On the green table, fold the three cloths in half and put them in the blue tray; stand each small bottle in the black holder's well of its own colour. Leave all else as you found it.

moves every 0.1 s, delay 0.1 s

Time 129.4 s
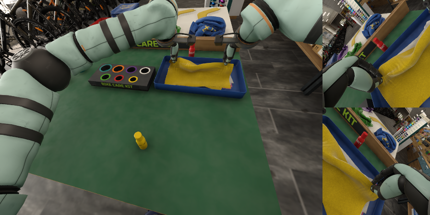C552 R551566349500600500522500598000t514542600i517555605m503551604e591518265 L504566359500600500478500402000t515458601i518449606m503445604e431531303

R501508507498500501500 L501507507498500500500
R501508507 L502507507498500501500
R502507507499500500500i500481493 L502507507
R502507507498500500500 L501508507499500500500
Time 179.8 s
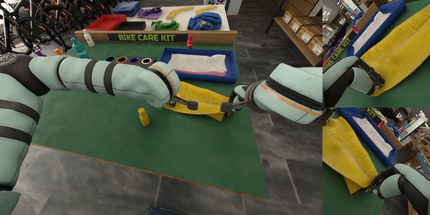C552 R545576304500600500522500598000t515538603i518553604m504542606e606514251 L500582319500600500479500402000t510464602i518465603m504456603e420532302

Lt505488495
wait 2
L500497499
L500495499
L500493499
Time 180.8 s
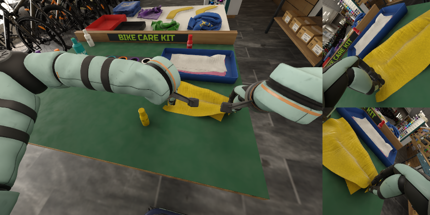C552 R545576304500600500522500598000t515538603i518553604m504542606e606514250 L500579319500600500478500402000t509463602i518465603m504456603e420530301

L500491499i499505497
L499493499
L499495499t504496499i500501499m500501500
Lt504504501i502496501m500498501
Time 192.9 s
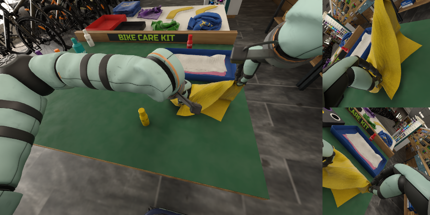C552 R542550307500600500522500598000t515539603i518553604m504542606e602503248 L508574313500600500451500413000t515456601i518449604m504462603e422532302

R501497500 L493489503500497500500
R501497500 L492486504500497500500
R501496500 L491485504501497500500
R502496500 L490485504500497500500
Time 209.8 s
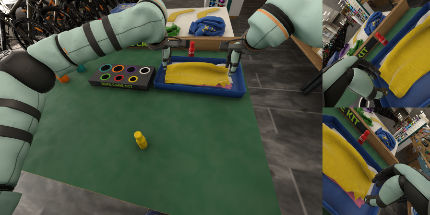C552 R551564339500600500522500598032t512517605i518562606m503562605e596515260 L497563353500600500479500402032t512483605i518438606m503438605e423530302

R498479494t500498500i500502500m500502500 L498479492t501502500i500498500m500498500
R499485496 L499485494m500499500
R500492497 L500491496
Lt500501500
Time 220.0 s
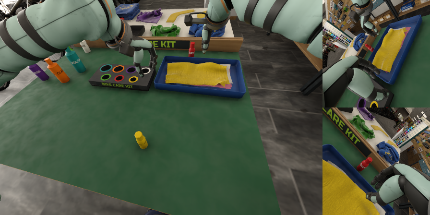C552 R534558366500600500522500598017t513524604i518555605m503555605e563519276 L481554331500600501437501422039t513486604i518435606m503435605e398527290

L499499478499519500500
L499498479500519500500
L499498479500518500500i500499500
L499498479500518500500
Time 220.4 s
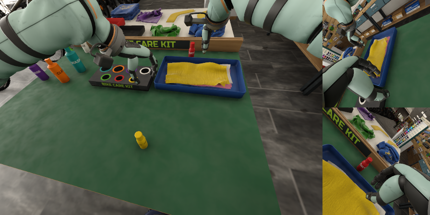C552 R534558366500600500522500598017t513524604i518555605m503555605e563519276 L481554322500600500418501443040t513487604i518435606m503434605e393528288

L498499479499518501500t500501500
L498499479499518501500
L499498478500518500500i499499500m500499500
L499499478500518500500
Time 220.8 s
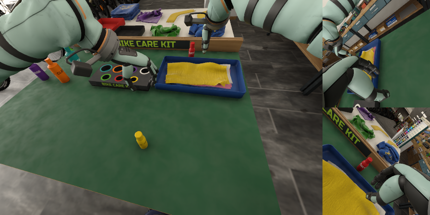C552 R534558366500600500522500598017t513524604i518555605m503555605e563519276 L480554313500600500405500468041t513487604i518434606m503434605e390530286

L499500479499518500500t500501500
L498502475499517500500
L498503471500517500500i500499500m500499500
L498506467500516500500
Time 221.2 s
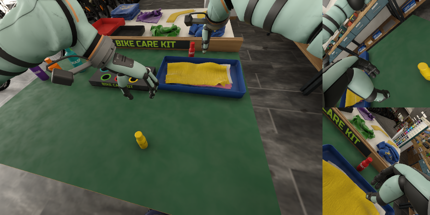C552 R534559366500600500522500598017t513524604i518555605m503555605e563519276 L479554304500600500400500494042t513488605i517434606m503433605e388531284

L497509464499515501500t500501500
L497509466499513501500
L498507470499511500500
L499505479500508500500
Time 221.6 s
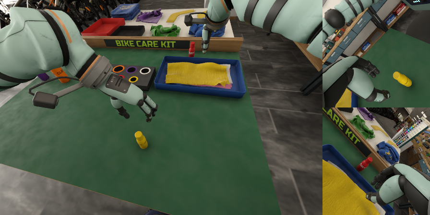C552 R534558366500600500522500598017t513524604i518555605m503555605e563519276 L477558289500600500401500517044t512489605i517433606m503433605e386533282

L499503487500505500500
L500500493
hold
hold
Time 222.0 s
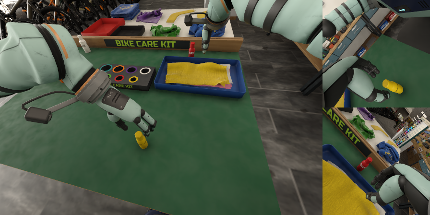C552 R534558366500600500522500598017t513524604i518555605m503555605e563519276 L477560283500600500403500525044t512489605i517433606m503433605e385533281

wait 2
L501499499
L502499499
hold
L501498499
hold
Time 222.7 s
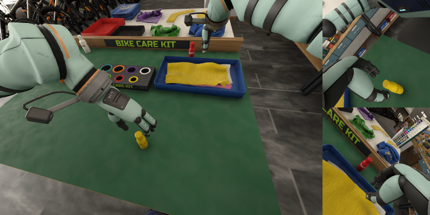C552 R534559366500600500522500598017t513524604i518555605m503555605e563519276 L477560283500600500403500525044t512489605i517433606m503433605e385533281

hold
L500500498
L500501498t500499500i500501500
L501504498t500494500i500504500m500502500
L501507498t500497500i500503500
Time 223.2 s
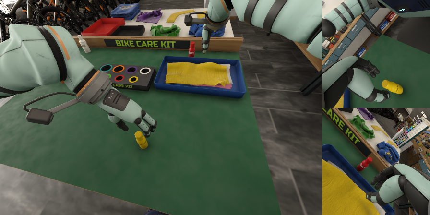C552 R534558366500600500522500598017t513524604i518555605m503555605e563519276 L477561283500600500403500525043t512488605i517433606m503433605e385534281

L500509497t500497500
L500510498t501492499i500506499m500504499
L501509498t501500500i500502500m500501500
L501507498t500496499i500505499m500502499
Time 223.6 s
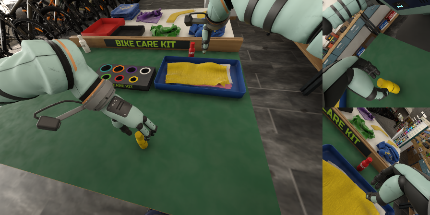C552 R534558366500600500522500598017t513524604i518555605m503555605e563519276 L477566283500600500403500525032t513482604i517439605m503436605e384536281

L500505499t500501500i500499500m500502500
L500503499t500497500i500502500m500501500
Lt500501500i500498500m500502500
Lm500501500
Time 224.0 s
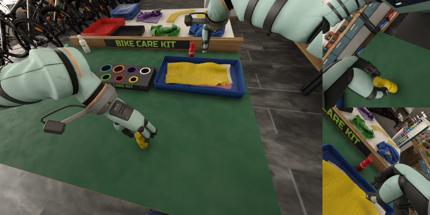C552 R534558366500600500522500598017t513524604i518555605m503555605e563519276 L477568282500600500403500525030t513481604i517440605m503437605e384537281

Lt499499500i500503500m500502500
Lt500496500m500504500
Li500504500
Lt500497500i500505500m500504500
Lt500497500m500504500
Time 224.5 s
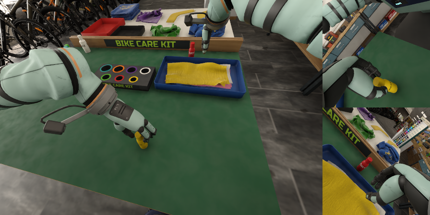C552 R534558366500600500522500598017t513524604i518555605m503555605e563519276 L477568282500600500403500525025t513479604i517442605m503441605e384537281

Li500505500m500504500
Lt500497500i500505500m500504500
Lt500497500i500505500m500504500
Lt500497500i500505500m500504500
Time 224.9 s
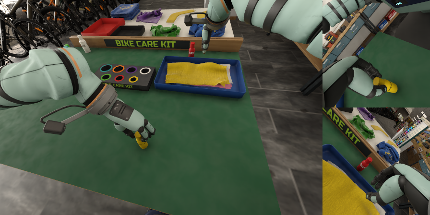C552 R534558366500600500522500598017t513524604i518555605m503555605e563519276 L477568282500600500403500525017t513476604i517448605m504446605e384537281

Lt500502500i500500499m500504500
Li500499499m500504500
Lt500493499i500505499m500500499
Lt501486497i500509498m500501499
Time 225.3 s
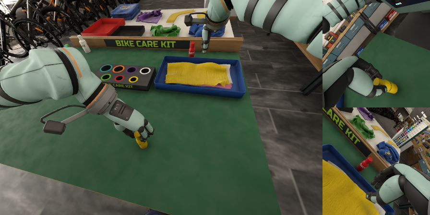C552 R534558366500600500522500598017t513524604i518555605m503555605e563519276 L477568282500600500403500525016t513478604i517449605m503450605e384537281

Lt500489497i500507498m500500499
Lt501490497i500508497m500503499
Lt501490497
Lt501489497
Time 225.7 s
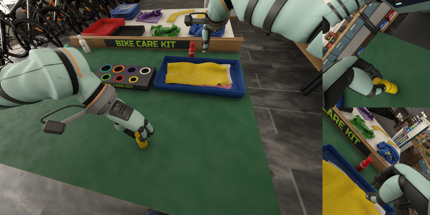C552 R534559366500600500522500598017t513524604i518555605m503555605e563519276 L477568282500600500403500525012t513474604i518451605m503449605e384537281

Lm500504499
Lt502489497
hold
Lt502488496i499508497
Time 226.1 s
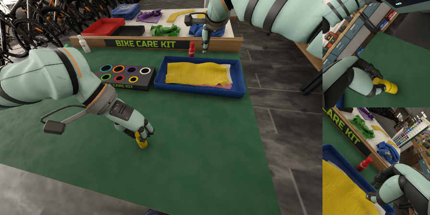C552 R534558366500600500522500598017t513524604i518555605m503555605e563519276 L477568282500600500403500525012t513474604i518452605m503449605e384537281

L501498499t502487496i499509497m501504498
L501496499
L501492499i499510497m500505498
L501487499m500505498
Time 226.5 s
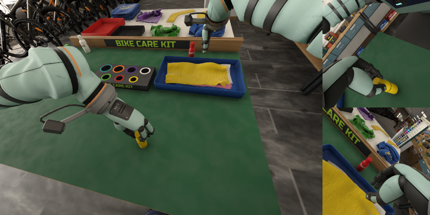C552 R534559366500600500522500598017t513524604i518555605m503555605e563519276 L477567282500600500403500525011t513474604i518452605m504449605e384537281

L500482499t502486496
L500478500
L500476503i498510496
L498477512500498501500
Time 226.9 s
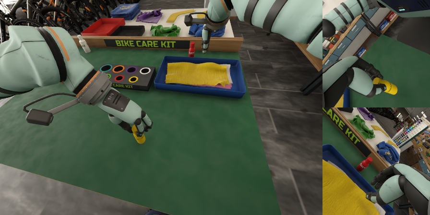C552 R534558366500600500522500598017t513524604i518555605m503555605e563519276 L477560283500600500403500525011t513474604i518452606m503449605e385534281

L496481522500496500500t502485495
L494489530500495500500i500511496
L492495536500494500500t502484495i500511495
L491498538500493500500
